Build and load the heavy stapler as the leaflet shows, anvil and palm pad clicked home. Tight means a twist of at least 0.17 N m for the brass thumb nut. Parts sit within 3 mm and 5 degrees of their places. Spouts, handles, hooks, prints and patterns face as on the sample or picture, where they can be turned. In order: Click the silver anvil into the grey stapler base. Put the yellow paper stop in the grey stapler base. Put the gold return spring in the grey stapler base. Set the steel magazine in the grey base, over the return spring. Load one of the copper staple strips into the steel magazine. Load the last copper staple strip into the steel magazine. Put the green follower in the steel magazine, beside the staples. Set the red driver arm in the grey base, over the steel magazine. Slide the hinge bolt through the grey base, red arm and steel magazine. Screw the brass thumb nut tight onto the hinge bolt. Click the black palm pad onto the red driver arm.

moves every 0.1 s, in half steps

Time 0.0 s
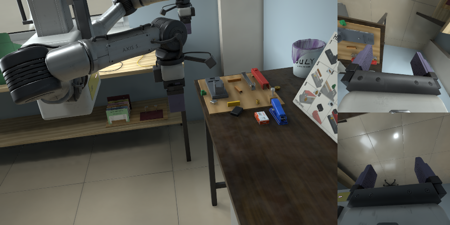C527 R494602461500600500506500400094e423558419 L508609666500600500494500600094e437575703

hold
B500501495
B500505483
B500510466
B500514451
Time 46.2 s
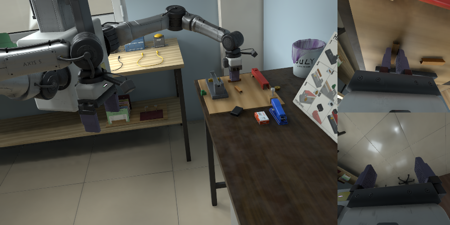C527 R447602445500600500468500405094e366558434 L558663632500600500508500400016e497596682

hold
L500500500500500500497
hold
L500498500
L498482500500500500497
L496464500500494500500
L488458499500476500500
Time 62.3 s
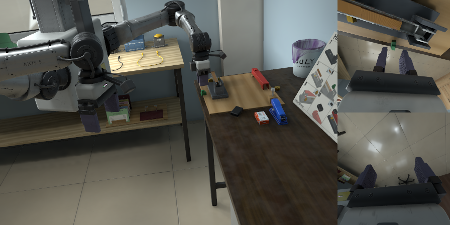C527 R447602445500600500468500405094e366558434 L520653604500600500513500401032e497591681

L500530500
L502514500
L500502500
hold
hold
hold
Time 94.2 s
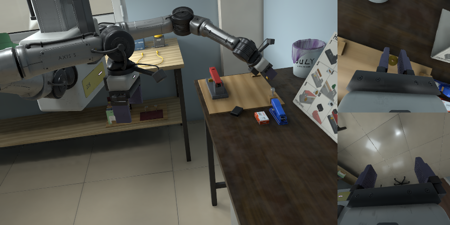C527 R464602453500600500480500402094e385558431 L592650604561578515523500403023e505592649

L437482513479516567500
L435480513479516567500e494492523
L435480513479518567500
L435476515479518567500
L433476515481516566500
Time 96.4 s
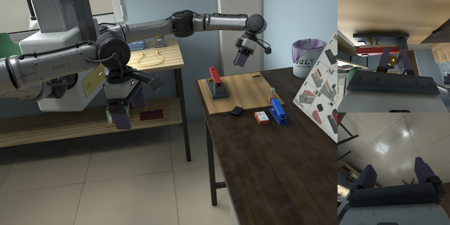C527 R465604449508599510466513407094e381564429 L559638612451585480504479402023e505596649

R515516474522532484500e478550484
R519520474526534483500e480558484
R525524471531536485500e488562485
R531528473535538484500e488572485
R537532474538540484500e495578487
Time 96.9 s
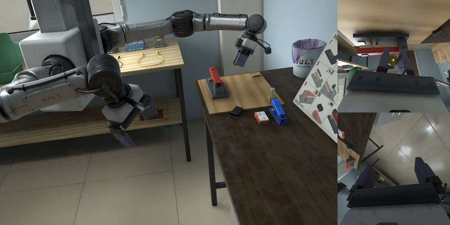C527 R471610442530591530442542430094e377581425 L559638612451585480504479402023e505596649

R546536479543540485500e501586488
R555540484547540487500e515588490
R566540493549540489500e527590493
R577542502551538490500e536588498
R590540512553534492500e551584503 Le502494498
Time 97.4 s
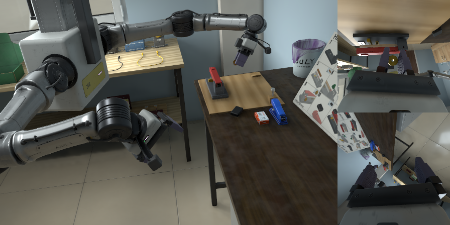C527 R487620439554567550431570481094e382605423 L559638611451585480504479402023e505596649

R599540524556532496500e567586509
R609534541556530498500e578574514
R619528558555526502500e591566520
R625518573553520504500e603556527
R630510591551516507500e612542534
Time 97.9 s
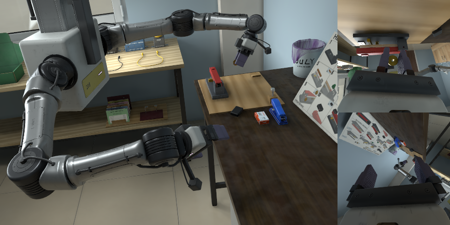C527 R518629452568538562432565535094e406625428 L559638612451585480504479402023e505595649

R632504609549514511500e619528542
R628500627546510515500e624512549
R620500642543506522500e625502559
R611502653539504526500e624486565
R600502660533502527500e618472570
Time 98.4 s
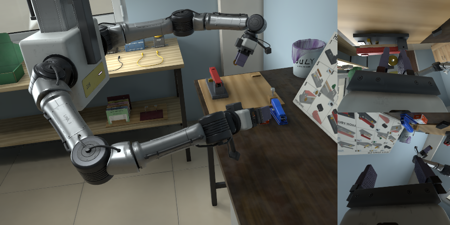C527 R552629488569522569428531562094e440627443 L559638612451585480504479402023e505595649

R588496664525502527500e611460577
R578492661519504526500e603450581
R567488654513506523500e594442585
R553492641508506521500e579438584
R542498626506506519500e565436582
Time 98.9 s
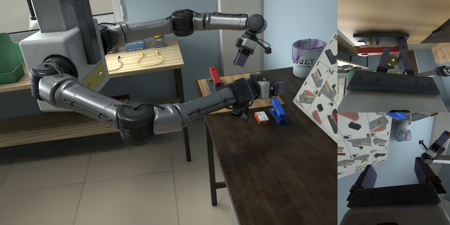C527 R572627531566525571426503567094e467613465 L559638612451585480504479402023e505595649

R534506609502508518500e553442579
R528508596500510516500e542446576
R523506582498510514500e538448574
R521502568497510510500e530448569
R522496558497512506500
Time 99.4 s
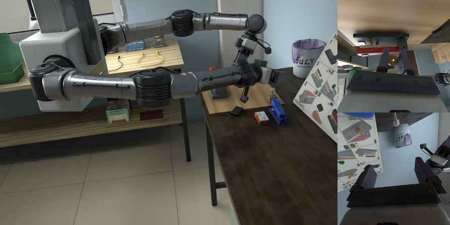C527 R580628556567534566432493573094e479599486 L559638612451585480504479402023e505595649

R521490550496512502500
R519488542496512500500
R516482535496510498500
R515478529496510496500
R514478523496508496500
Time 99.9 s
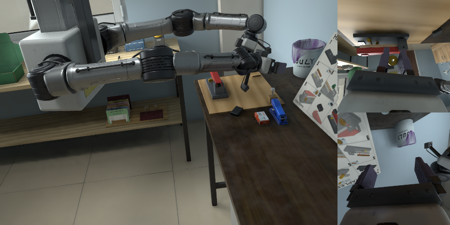C527 R585624568574536557440496580094e482588502 L559638612451585480504479402023e505595649

R514478519498506496500
R512480515498506496500
R507482513498506496500
R505486510
R505492506500502498500
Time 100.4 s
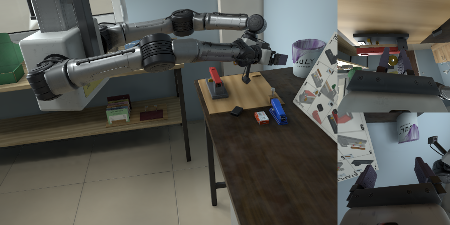C527 R588619572578535552444499583094e482582510 L559638612451585480504479402023e505595649

R502496502
hold
hold
R500516500500500500460
R500534500500500500460
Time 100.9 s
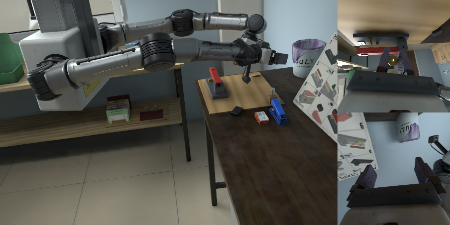C527 R588619572578534552445500583094e482583511 L559638612451585480504479402023e505595649

R500554500500500500460
R500568500
R498576500500500500460
R498570500500500500460
R500554500500500498465
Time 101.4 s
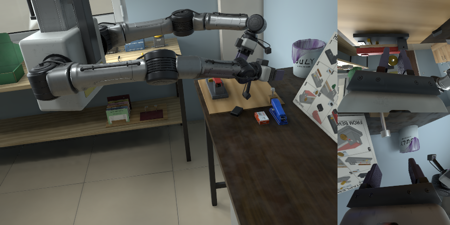C527 R588637572578534552445500583062e483596511 L559638612451585480504479402023e505595649

R500536500
R502518500
hold
hold
hold
hold
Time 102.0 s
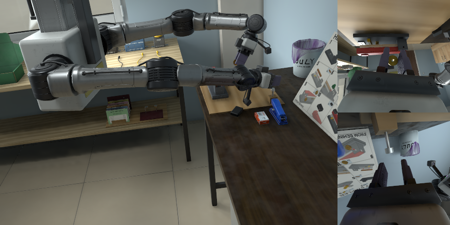C527 R588642572578534552445500583036e483601511 L559638612451585480504479402023e505595649

hold
hold
R500514498
R500528498
R500532498
R500526500500500500464
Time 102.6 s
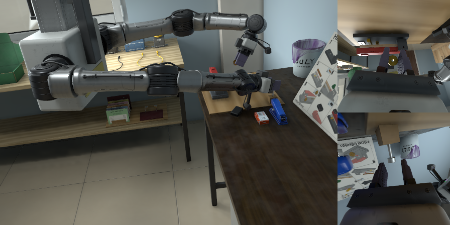C527 R588647572578534552445500583036e483606511 L559638612451585480504479402023e505595649

R502514500
R502504500
hold
hold
hold
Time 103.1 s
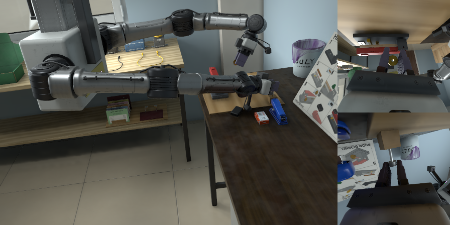C527 R588648572578534552445500583015e483608512 L559638612451585480504479402023e505595649

hold
hold
R500498500
R500484500
R500468500
R498456500498498502500
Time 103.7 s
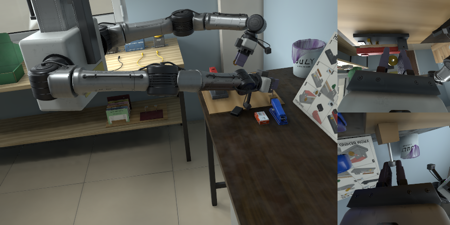C527 R588645572578534552445500583014e483605511 L559638612451585480504479402023e505595649

R492458501494494503500
R472480505484480504500
R451502511472462505500
R435512513464450506500
R427514514461444508500
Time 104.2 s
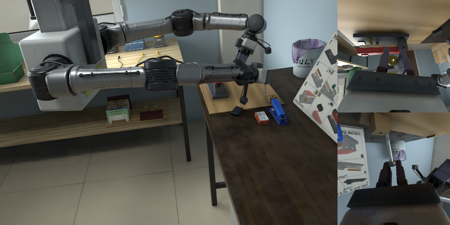C527 R579641574562548562426512566014e483599503 L559638612451585480504479402023e505595649

R425516512457440509500e498488480
R423516512457440509500e502480498 L500502498
R423516512457440509500e499476506 L491510487
R420518509457440509500 L481520472
R420516509456438505500 L474526461
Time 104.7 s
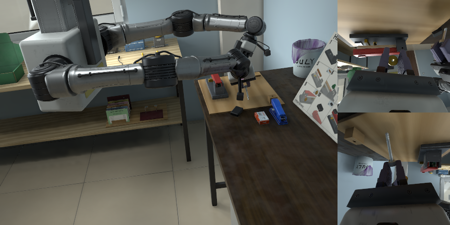C527 R558645577523577560403522509014e482594502 L557640608451585480504479402023e505596650

R422514508458438499500 L471530455
R424514508462440488500 L475528458
R426514508467440477500e496458496 L482520468
R430512507472440467500e493452489 L488512483
R433510509478440462500e490454485
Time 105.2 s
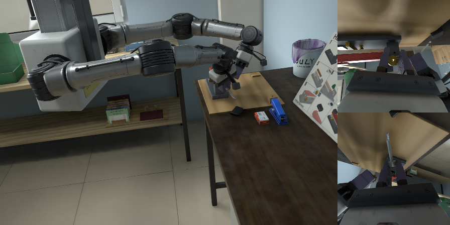C527 R538649579509592538420530448014e481584502 L551646599451585480504479402023e505599651

R435510509482442462500e488454485
R435510511482442462500
R437510509480442462500
R437510511480442462500
R443506510484448467500
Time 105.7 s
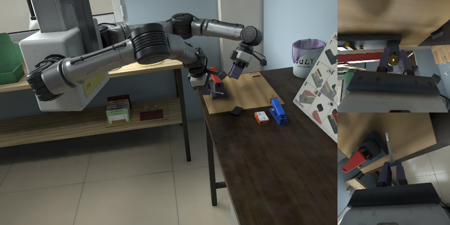C527 R520652581525592530474537411014e478571501 L551646599451585480504479402023e505599651

R451506509487456471500e490460519
R466508506490470479500
R478510504493480487500
hold
R498502500
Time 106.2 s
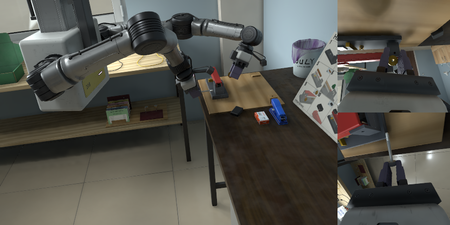C527 R511654583533589530505531405014e477565505 L551646599451585480504479402023e505599651

hold
hold
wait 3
R500500518 L495512492
R500500536500498498500 L490526485
R497500551 L486534483
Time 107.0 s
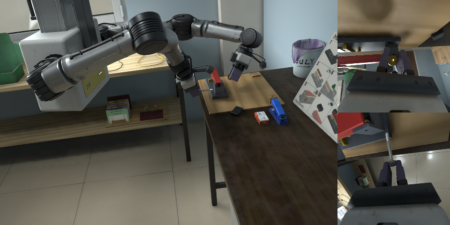C527 R511654586533589530505531405014e478566508 L550649597451585480504479402023e505601651

R500500552e505504546 L486532483
R506500538 L485522488
R512500519 L485510494
R511500507 L486504498
L486502498e497494512
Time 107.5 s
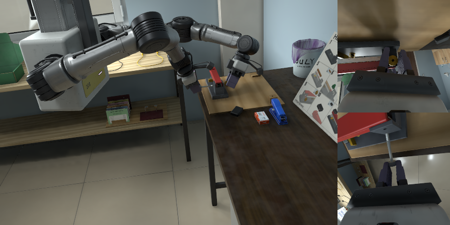C527 R513654595533589531505531405014e479568515 L546654595451585480504479402023e504603653

L490500499500498502500
hold
hold
hold
hold
R504500500
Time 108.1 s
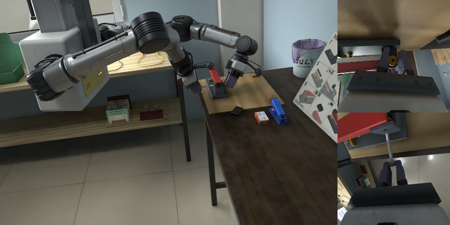C527 R513654595533589531505531405014e479568515 L545654595451585479505479402023e504602654

R510500501
R512500501
R510500501
R510500501
R512500501
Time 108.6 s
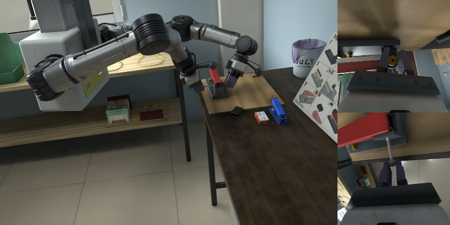C527 R516654595533589531505531405014e479569515 L545654595451585479505479402023e504602654

R512500501
R510500501
R510500501
R512500501
R512500501
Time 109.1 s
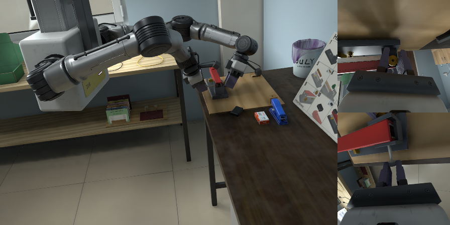C527 R519654595533589531505531405014e480571515 L545654595451585479505479402023e504602654

R512498501
R512498501
R510500499
R510500499e500500504
R512500501e500502504
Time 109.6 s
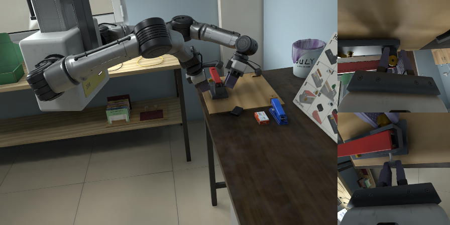C527 R522654595533589531505531405014e480572515 L545654595451585479505479402023e504602654

R512500501e500504502
R512500501e502508502
R512500501e502506504
R512500501
R512500501
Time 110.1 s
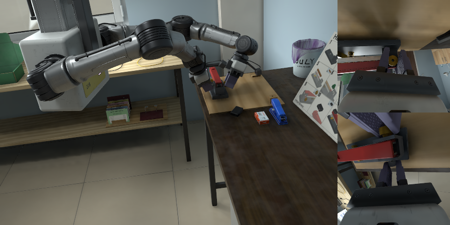C527 R526654595533589530505530405014e480574516 L545654595451585480505479402023e504602654

R512500501
R512500501
R500500500 L500500500500500500500
hold
hold
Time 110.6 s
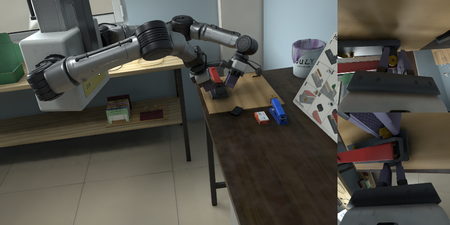C527 R526654595533589531505531405014e481574516 L545654595451585480505479402023e504602653

hold
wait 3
R504500500 L502500500
R508500499 L504500500
hold
L500500500498500500500
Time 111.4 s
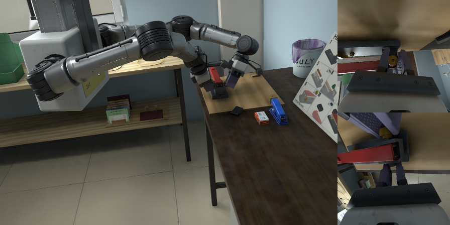C527 R526654595533589531505531405014e481575516 L546654595451585480505479402023e504602653

L500498498492500501500
L500498498482500500500
L502498496468500497500
L502498496458500499500
L502498496456500499500
